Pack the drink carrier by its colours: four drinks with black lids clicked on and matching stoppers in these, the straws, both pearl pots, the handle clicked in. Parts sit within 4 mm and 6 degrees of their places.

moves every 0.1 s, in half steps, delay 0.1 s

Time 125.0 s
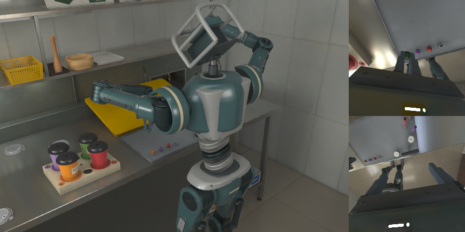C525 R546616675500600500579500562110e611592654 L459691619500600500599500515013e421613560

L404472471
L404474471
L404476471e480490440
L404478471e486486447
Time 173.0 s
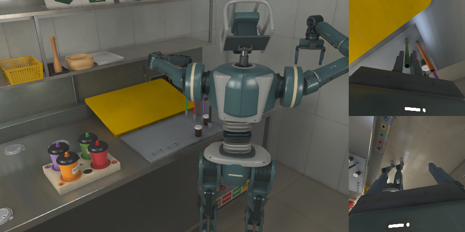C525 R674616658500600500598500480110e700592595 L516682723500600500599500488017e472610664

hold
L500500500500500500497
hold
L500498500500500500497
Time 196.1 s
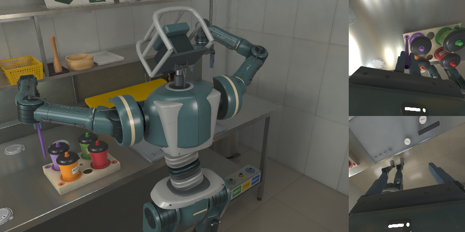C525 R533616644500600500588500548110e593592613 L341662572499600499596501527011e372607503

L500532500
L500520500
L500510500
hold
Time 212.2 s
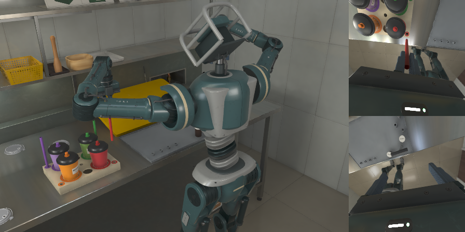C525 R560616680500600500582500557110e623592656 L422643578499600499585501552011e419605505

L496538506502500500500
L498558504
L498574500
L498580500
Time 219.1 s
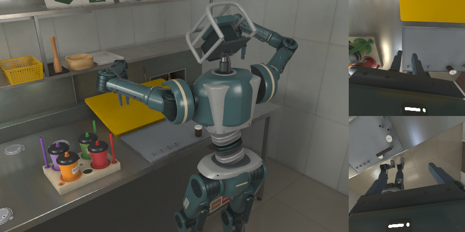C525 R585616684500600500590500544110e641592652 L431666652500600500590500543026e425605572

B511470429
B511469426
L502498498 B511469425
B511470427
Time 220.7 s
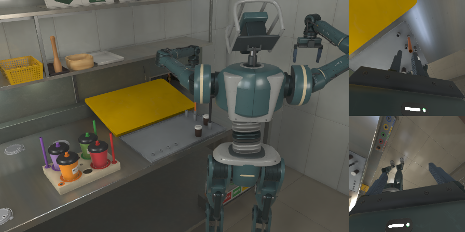C525 R675616668500600500600500490110e708592608 L527666721500600500600500490026e484605659

hold
hold
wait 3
L502506502
L506512502
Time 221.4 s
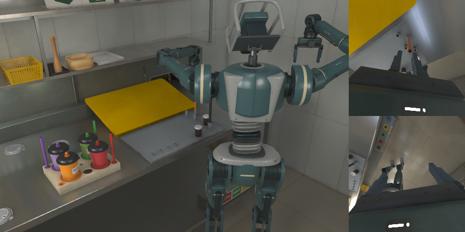C525 R676616668500600500600500490110e708592608 L528666721500600500600500490026e484605659

L512526503
L512538505
L506548502
L502550500500500500497
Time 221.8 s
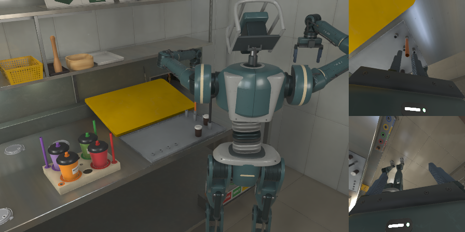C525 R676616668500600500600500490110e708592608 L530673722500600500600500490026e485607661

L500544500
L500534502
L500524500500500500497
L500516500
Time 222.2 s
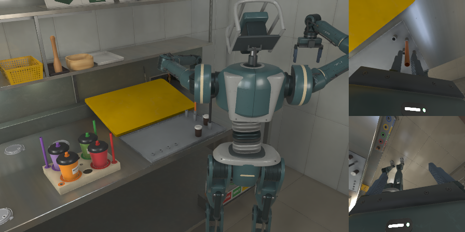C525 R675616668500600500600500490110e708592608 L530682722500600499600500490020e486612662

L500506500502500500497
hold
L500500500500500500497
L500500500
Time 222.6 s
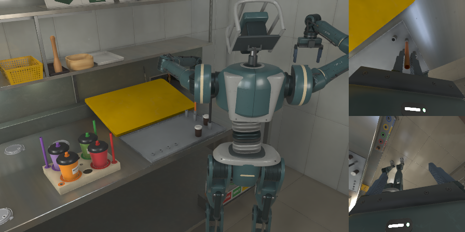C525 R675616668500600500600500490110e708592608 L530683722500600500600500490014e486613662

L500500500500500500497
hold
L500500500500500500497
L500498500
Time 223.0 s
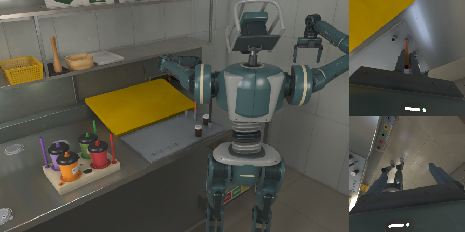C525 R675616668500600500600500490110e708592608 L530683722500600500600500490011e486613662

L500490500
L500480500e500482498
L500464500
L500448498
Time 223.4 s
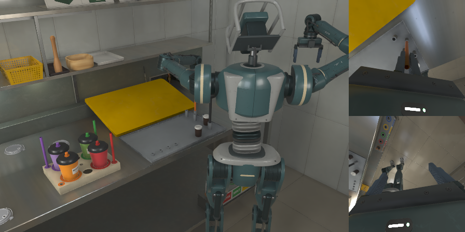C525 R675616668500600500600500490110e708592608 L530680722500600500600500490011e486611662

L500440500
L496438498
L488436497
L476430494
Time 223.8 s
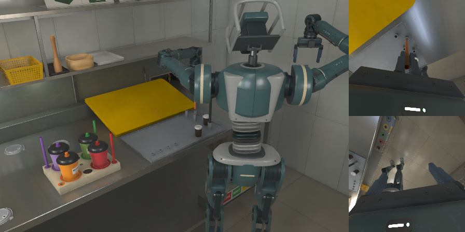C525 R676616668500600500600500490110e708592608 L529667721500600500600500490011e485606660

L463424491
L453418487e476466474
L447418486e476466472
L445420486e478472472
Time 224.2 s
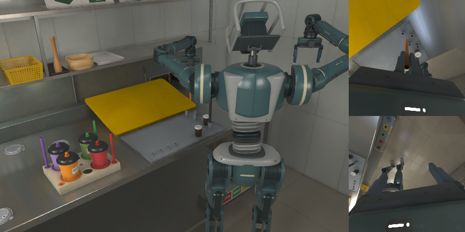C525 R675616668500600500600500490110e708592608 L521649719500600500600500490011e481600656

L443426486500502500500e480476474
L445432486
L451444488
L461460491500500502500
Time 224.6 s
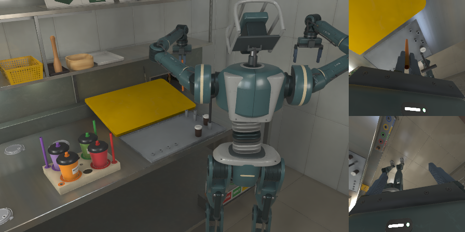C525 R675616668500600500600500490110e708592608 L508633716500600500599500490011e476594650

L472476494
L482486497
hold
hold
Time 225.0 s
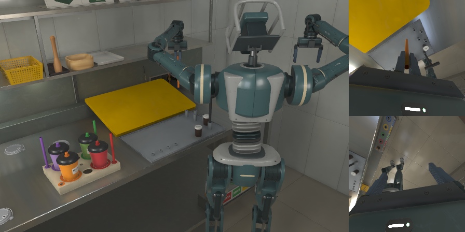C525 R675616668500600500600500490110e708592608 L503628715499600500599501490011e474593648

hold
B500501501
B499503506
B498506514
B497510523
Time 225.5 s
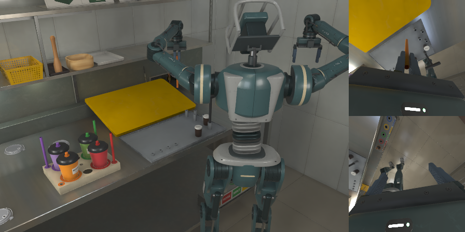C525 R674616669500600500600500491110e707592609 L501628714499600500600501491011e473593647

B496515532
B495519541
B493522549
B492525556
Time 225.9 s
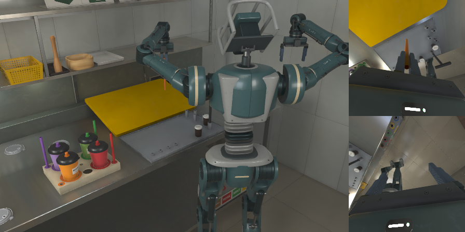C525 R656616677500600500600500502110e698592620 L479628703499600500600501502011e461593635

B491527562
B490529567
B489532571
B489533575
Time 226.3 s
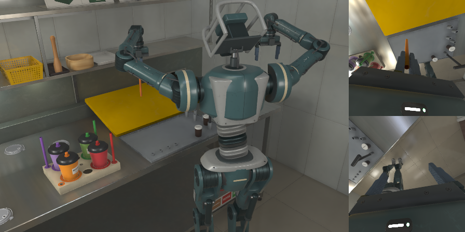C525 R622616687500600500598500522110e675592638 L443628677499600500598501521011e440593608

B489534578
B488535579
B488535579
B488534578
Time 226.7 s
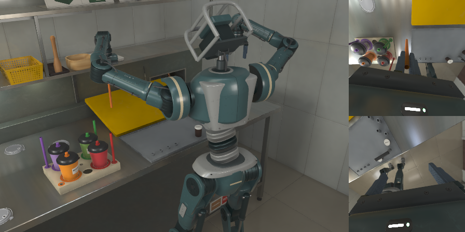C525 R579616689500600500589500545110e642592654 L407628637499600500590501544011e421593570

B488533576
B489533574
B490530568
B491528564
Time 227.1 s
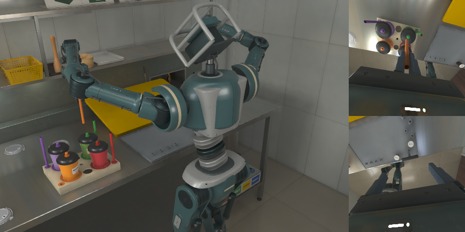C525 R538616681500600500577500564110e607592662 L383628590499600500577501564011e412593528

B492525558
B493523551
B494519543
B495515535
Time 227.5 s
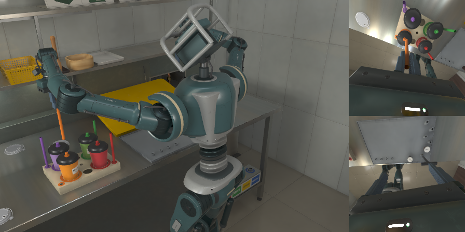C525 R509616669500600500564500577110e580592663 L372628554499600500565501576011e412593495

B497512526
B498508518
B499504508
hold
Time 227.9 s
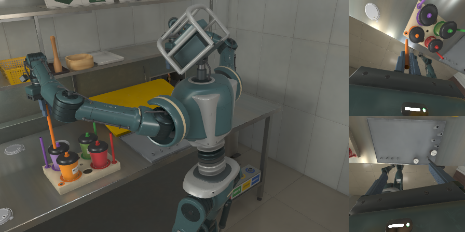C525 R498616663500600500559500581110e566592661 L370628537499600500559501581011e414593479

hold
hold
hold
hold
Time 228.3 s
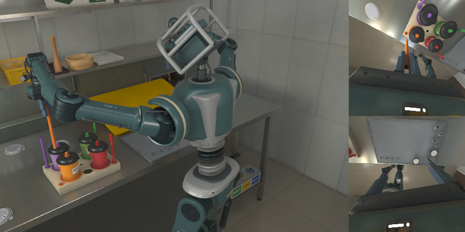C525 R498616663500600500559500581110e566592661 L370628538499600499559501581011e414593479

hold
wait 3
L500502500
L500508500
L498516500
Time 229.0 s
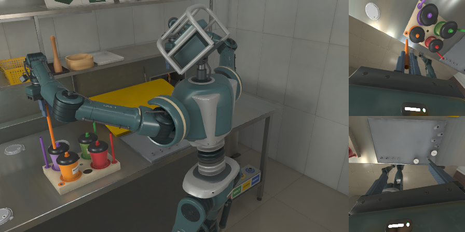C525 R498616663500600500559500581110e566592661 L370628538499600499559501581011e414593479

L496532500
L496548500
L496564500
L494578498
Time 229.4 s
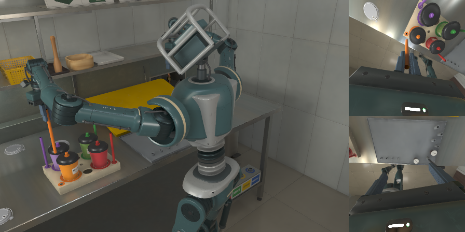C525 R498616663500600500559500581110e566592661 L370635538499600499559501581011e413596478

L496582500
L498578500e497524492
L500578498e496520494
L500576500
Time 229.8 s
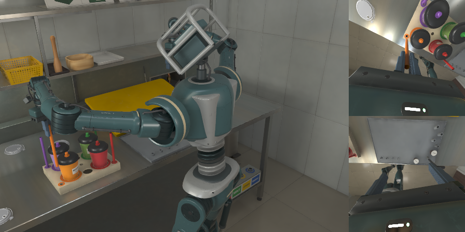C525 R498616663500600500559500581110e566593661 L369653537499600499559501580011e412602475

L500568500
L500554498
L500536498
L500522500
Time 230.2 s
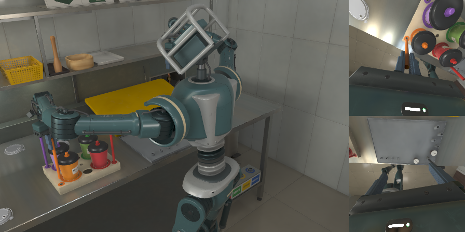C525 R498616663500600500559500581110e566592661 L369668537499600499559501580011e411608474

L500510500
hold
hold
hold
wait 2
